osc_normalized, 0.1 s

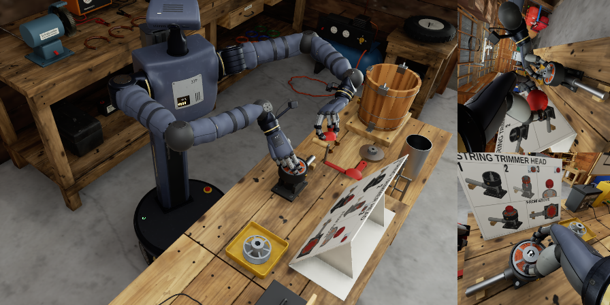R 536 192 985, 18 43 -88, 92 -38 0, 57, tips 15 11 124, 24 83 126, 6 85 126, -10 41 65, -22 40 58. L 536 338 1050, 52 -25 -82, 13 97 -21, 44, tips 15 -16 124, 24 -75 125, 6 -75 125, -10 -43 56, -22 -42 51. Base. Camera 1269 -580 1971, -61 41 -67, 54 84 3

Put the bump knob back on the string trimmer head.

[0.008, -0.068, 0.079, -0.023, -0.021, 0.000, -0.60, 0.000, 0.000, 0.000, 0.000, 0.000, 0.000, 0.001, -0.006, -0.001, 0.000, 0.000, 0.000, 0.000, 0.000, 0.000, -0.001, -0.046, -0.004, 0.021, 0.044, 0.021, 0.39, 0.000, 0.000, 0.000, 0.000, 0.000, 0.000, 0.000, 0.000, 0.000, 0.000, 0.000, 0.000, 0.000, 0.000, 0.000, 0.000, 0.000, 0.000]
